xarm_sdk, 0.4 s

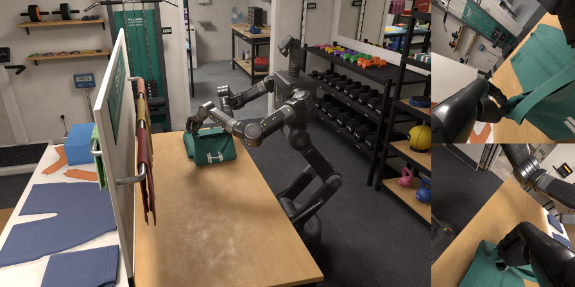R 375 4 993, 0 -4 -100, -3 100 -4, 0, tips 14 42 124, 22 52 126, 3 48 125, -12 47 122, -28 49 109. L 591 33 992, 32 0 -95, -25 97 -8, 0, tips 15 -39 125, 22 -52 125, 9 -53 127, -12 -47 122, -28 -49 109. Base. Camera 654 1897 1837, -9 -89 -44, -99 12 -3
right.set_servo_cartesian([375.2, 4.1, 992.6, -178.0, 0.2, -178.0])
right.set_gripper_position(0)
right.move_thumb(13.9, 41.7, 123.9)
right.move_index(21.7, 52.5, 126.3)
right.move_middle(2.8, 48.4, 124.7)
right.move_ring(-12.2, 47.0, 121.9)
right.move_little(-27.8, 48.9, 109.4)
left.set_servo_cartesian([590.6, 33.4, 992.3, -175.3, 17.9, -164.3])
left.set_gripper_position(0)
left.move_thumb(15.4, -39.1, 124.9)
left.move_index(21.6, -52.4, 125.1)
left.move_middle(9.1, -53.3, 126.6)
left.move_ring(-12.5, -47.1, 121.5)
left.move_little(-27.7, -48.9, 109.3)
base.move(0.0, 0.0, 0.0)

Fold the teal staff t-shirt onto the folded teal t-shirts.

right.set_servo_cartesian([375.1, 0.8, 992.7, -178.1, 0.2, -178.1])
right.move_thumb(21.5, 83.4, 97.6)
right.move_index(18.0, 23.6, 111.0)
right.move_middle(5.3, 37.5, 118.2)
right.move_ring(-12.2, 46.8, 121.8)
right.move_little(-27.7, 48.9, 109.4)
left.set_servo_cartesian([590.5, 30.2, 992.6, -175.5, 18.0, -164.4])
left.move_thumb(22.0, -83.6, 97.4)
left.move_index(19.0, -30.6, 113.6)
left.move_middle(4.8, -38.6, 118.0)
left.move_little(-27.5, -48.4, 109.2)
base.move(15.2, -109.8, 0.0)
